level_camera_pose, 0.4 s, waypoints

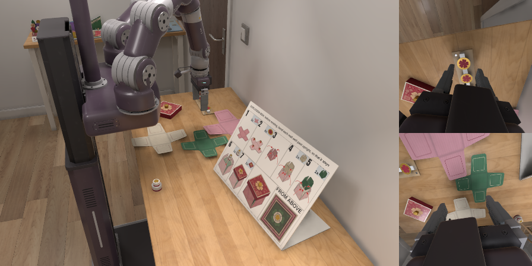R -3 660 1252, 0 100 0, 31 0 -95, 94. L -4 767 1636, 0 100 0, 100 0 -8, 52. Base. Camera 835, 0 55 84, 100 1 0
R499665563500600500531500405094 L499692659500600500600500492052 B500500500

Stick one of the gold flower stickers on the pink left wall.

L498703660500600500600500490052
